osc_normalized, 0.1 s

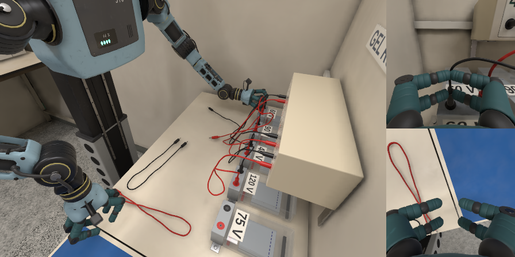R 279 -343 88, 15 0 -99, -30 -95 -4, 23, tips 19 -20 109, 19 20 109, -19 20 109, -19 -20 109. L 555 431 105, 100 1 0, 1 -100 0, 0, tips 19 5 107, 19 -6 107, -19 -10 107, -19 10 107. Base. Camera 591 -441 580, -36 69 -63, 89 45 -2

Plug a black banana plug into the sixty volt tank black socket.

[-0.002, -0.001, 0.000, 0.000, 0.000, 0.000, 0.58, 0.000, 0.000, 0.000, 0.000, 0.000, 0.000, 0.000, 0.000, 0.000, 0.000, 0.000, 0.000, -0.003, -0.004, -0.006, 0.000, 0.000, 0.000, 1.00, 0.000, 0.000, 0.000, 0.000, 0.000, 0.000, 0.000, 0.000, 0.000, 0.000, 0.000, 0.000, 0.000, 0.000, 0.000]
